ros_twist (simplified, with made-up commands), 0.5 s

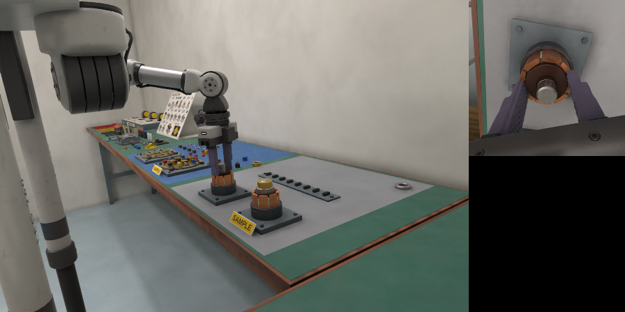R 528 176 79, 0 0 -100, 88 47 0, 45. Base. Camera 224 -599 305, 40 89 -23, 90 -42 -8

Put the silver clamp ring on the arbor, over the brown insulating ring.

twist: {linear: {x: 0.000, y: 0.000, z: 0.011}, angular: {x: 0.00, y: 0.00, z: 0.00}}
gripper: {position: 0.056}
cmd_vel: {linear: {x: 0.000, y: 0.000}, angular: {z: 0.000}}
